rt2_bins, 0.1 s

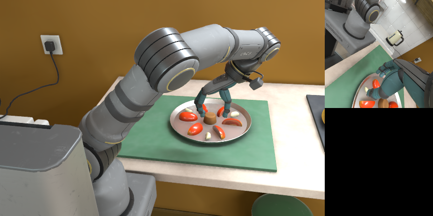R 311 -234 1007, 1 0 -100, -1 100 0, 45, tips 12 10 105, 18 68 106, 3 68 105. Base. Camera -423 -284 1461, 83 22 -51, 22 -97 -5

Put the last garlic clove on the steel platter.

0 116 122 128 128 128 128 111 128 128 128 128 128 128 128 128 128 128 128 128
